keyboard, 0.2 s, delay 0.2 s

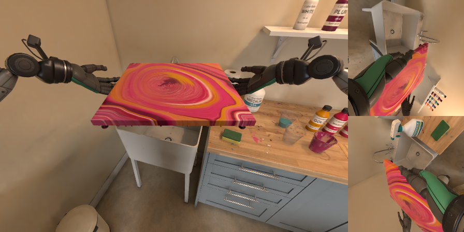R 190 173 475, -84 -14 52, 11 90 43, 15, tips 69 88 87, 30 114 118, 5 121 125, -19 114 119, -42 97 103. L -191 173 477, 86 -13 50, 11 -89 -43, 16, tips 69 -87 87, 30 -114 118, 6 -122 125, -19 -115 119, -43 -97 103. Base. Head 0 38. Camera 665, 0 62 79, 100 0 0

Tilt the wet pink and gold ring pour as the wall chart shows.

R> x1 L> x1 middle 0 0 -1 B 9 3 -0.2
